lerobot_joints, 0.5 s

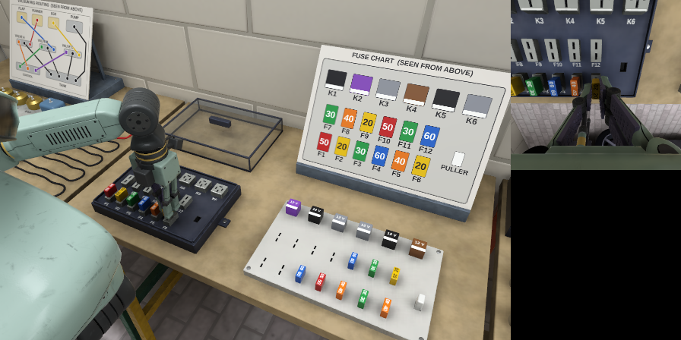R joints -89 106 62 137 58 97 -55, 497 73 63, -1 0 -100, 2 -100 0, 11. Torso joints 583. Base. Camera 80 -411 675, 65 39 -65, 47 -88 -5
{"j1.pos": -88.8, "j2.pos": 105.6, "j3.pos": 61.6, "j4.pos": 136.7, "j5.pos": 58.3, "j6.pos": 97.0, "j7.pos": -54.7, "grip.pos": 9, "t1.pos": 583.1, "forward.pos": 0.0, "left.pos": 0.0, "turn_left.pos": 0.0}

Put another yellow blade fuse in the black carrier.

{"j1.pos": -88.8, "j2.pos": 104.4, "j3.pos": 64.6, "j4.pos": 138.4, "j5.pos": 61.0, "j6.pos": 95.3, "j7.pos": -55.1, "grip.pos": 0, "t1.pos": 582.8, "forward.pos": 0.0, "left.pos": 0.0, "turn_left.pos": 0.0}
